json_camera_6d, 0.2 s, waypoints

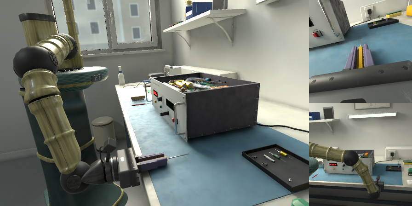R 19 158 508, 96 -13 23, 26 25 -93, 15. Camera 307, -8 -96 -27
{"arm": {"position": [0.019, 0.158, 0.508], "rotation": [-0.064, -0.960, -0.273, 0.259, 0.248, -0.933], "gripper": 0.015}}

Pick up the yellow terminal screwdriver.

{"arm": {"position": [0.018, 0.137, 0.502], "rotation": [-0.029, -0.965, -0.262, 0.259, 0.246, -0.934], "gripper": 0.000}}
